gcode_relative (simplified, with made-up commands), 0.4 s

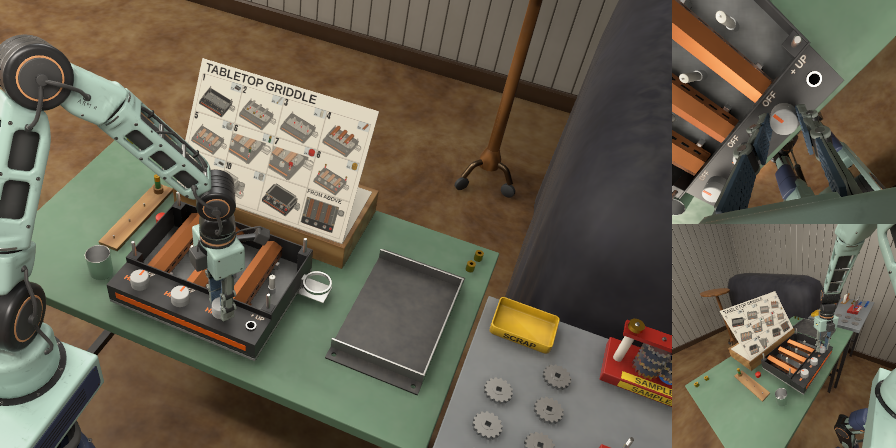R 342 -206 113, -1 0 -100, -60 -80 1, 36. Base. Camera -466 -659 1241, 69 20 -70, 35 -93 8

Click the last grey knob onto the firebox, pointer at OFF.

G91 G1 X-0.6 Y-0.2 Z-7.3 A0.0 B0.0 C0.0 S26.6
